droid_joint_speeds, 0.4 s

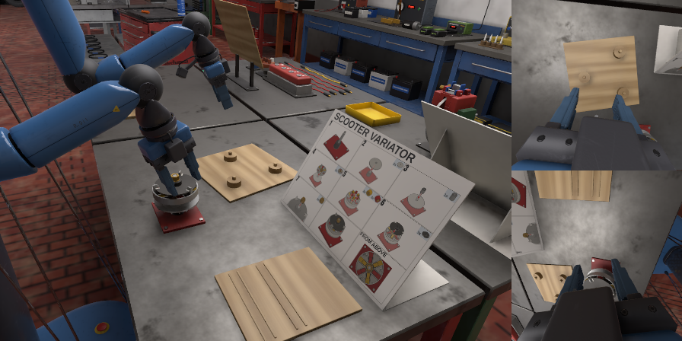R joints -18 -15 126 0 -94 82, 383 -116 188, 28 9 -96, -86 -42 -29, 50. L joints 6 7 111 0 -98 0, 535 260 233, 34 4 -94, 10 -100 0, 60. Torso joints 815. Base. Camera 355 -810 599, 23 84 -49, 97 -24 4

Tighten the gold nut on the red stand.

[0.02, -0.01, 0.01, 0.00, 0.01, -0.04, 0.46, 0.00, 0.00, 0.01, 0.00, 0.00, 0.00, 0.36, 0.000, 0.000, 0.000, 0.000]
